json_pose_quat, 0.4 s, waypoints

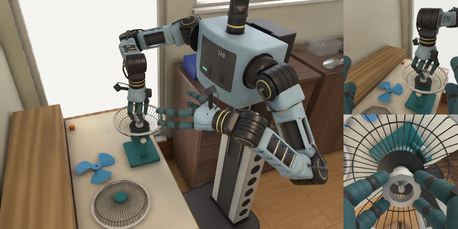R 371 -117 222, 0 0 -100, -65 -76 0, 27, tips 19 -21 130, 19 23 131, -19 23 131, -19 -21 131. L 361 158 425, 39 -91 -15, -92 -39 -4, 112, tips 19 66 131, 19 -66 131, -19 -66 131, -19 66 131. Base. Camera 692 728 883, -39 -71 -59, -88 47 2
{"right": {"position": [0.371, -0.117, 0.222], "rotation": [0.001, 0.937, -0.348, -0.002], "gripper": 0.027, "thumb": [0.019, -0.021, 0.130], "index": [0.019, 0.023, 0.131], "middle": [-0.019, 0.023, 0.131], "ring": [-0.019, -0.021, 0.131]}, "left": {"position": [0.361, 0.158, 0.425], "rotation": [0.347, 0.624, -0.432, 0.551], "gripper": 0.112, "thumb": [0.019, 0.066, 0.131], "index": [0.019, -0.066, 0.131], "middle": [-0.019, -0.066, 0.131], "ring": [-0.019, 0.066, 0.131]}, "base": [0.000, 0.000, 0.000]}

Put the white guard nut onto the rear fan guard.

{"right": {"position": [0.372, -0.117, 0.195], "rotation": [0.001, 0.937, -0.350, -0.002], "gripper": 0.012, "thumb": [0.019, -0.006, 0.125], "index": [0.019, -0.002, 0.121], "middle": [-0.019, -0.001, 0.122], "ring": [-0.019, 0.001, 0.122]}, "left": {"position": [0.360, 0.157, 0.425], "rotation": [0.346, 0.623, -0.432, 0.552]}}
